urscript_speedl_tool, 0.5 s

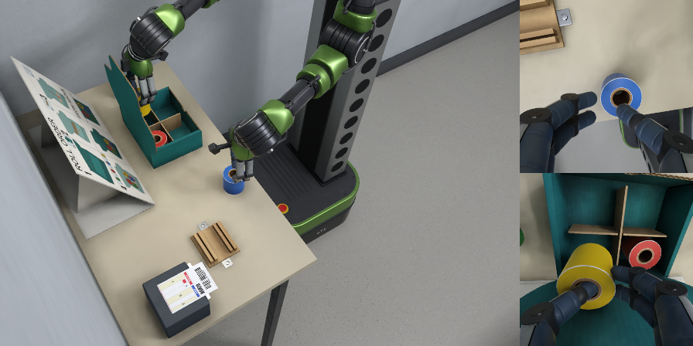R -267 1009 941, -5 98 -20, 68 -11 -73, 10, tips 0 -14 145, 12 13 146, -12 13 146. L 1 1048 742, -9 100 -3, -31 0 95, 21, tips 0 19 146, 12 -18 147, -12 -18 147. Base. Camera 1152, 5 82 57, 100 -6 0

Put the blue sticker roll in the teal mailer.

speedl(in_tool([0.013, -0.009, 0.063, 0.00, -0.01, 0.00]), a=5) # right
rq_move(255) # right
set_thumb([0.000, 0.000, 0.000]) # right
set_index([0.000, 0.000, 0.000]) # right
set_middle([0.000, 0.000, 0.000]) # right
speedl(in_tool([-0.001, 0.000, 0.002, 0.00, 0.00, 0.00]), a=5) # left
rq_move(214) # left
set_thumb([0.000, 0.000, 0.000]) # left
set_index([0.000, 0.000, 0.000]) # left
set_middle([0.000, 0.000, 0.000]) # left
set_base([0.000, 0.000, 0.000])
